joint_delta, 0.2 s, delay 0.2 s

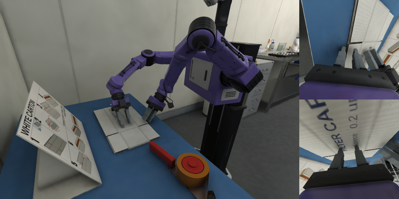R joints 95 11 65 61 -20 -66 -56, 569 56 29, -14 56 -82, -97 -24 0, 35. L joints 131 0 44 121 -89 -64 63, 448 47 26, 56 14 -82, 79 20 58, 24. Torso joints 650. Base. Camera 640 736 473, -26 -87 -42, -96 28 1

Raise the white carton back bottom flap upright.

R488492496487499501495501 L495500497494496504495500 T499 B500500500
